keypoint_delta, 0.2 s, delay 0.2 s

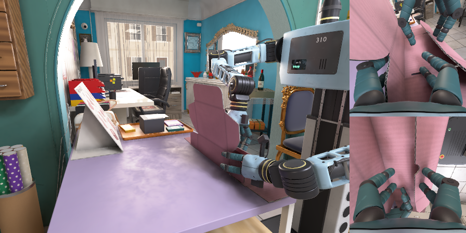R 212 276 682, -9 99 -12, 94 13 32, 53, tips 18 -33 131, 19 36 131, -19 33 131, -19 -34 131. L 188 291 594, -37 25 89, 91 27 30, 55, tips 19 35 131, 19 -36 131, -19 -35 131, -19 35 131. Base. Camera 1130, 0 23 97, 100 1 0

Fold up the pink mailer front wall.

R527486533505498497491498492i500493499m500493499r500500500 L501503500487498496514506506t500500500i500504500m500500500r500509501 B500500500
